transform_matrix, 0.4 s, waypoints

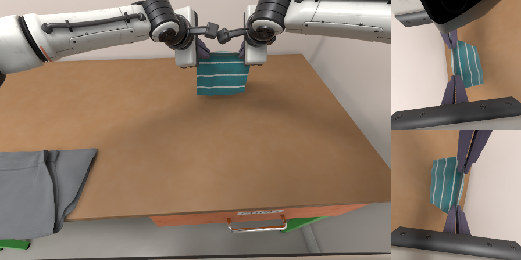R 694 -166 1007, 71 -7 -70, 71 2 71, 4. L 692 -45 1008, 65 -40 -64, -71 -2 -71, 4. Base. Head -1 53. Camera 145 -1 1323, 61 -1 -80, -2 -100 0
right matrix: 0.033 0.708 0.706 0.694 0.997 0.023 -0.070 -0.166 -0.066 0.706 -0.705 1.007; gripper: 0.004
left matrix: -0.269 -0.708 0.653 0.692 -0.916 -0.023 -0.402 -0.045 0.299 -0.706 -0.642 1.008; gripper: 0.004
base: 0.000 0.000 0.000
head: -0.019 0.920

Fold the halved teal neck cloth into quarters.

right matrix: 0.035 0.707 0.706 0.694 0.997 0.022 -0.071 -0.166 -0.066 0.707 -0.704 1.007; gripper: 0.000
left matrix: -0.267 -0.708 0.654 0.691 -0.916 -0.023 -0.400 -0.044 0.298 -0.706 -0.642 1.008; gripper: 0.006
base: -0.006 0.000 0.000
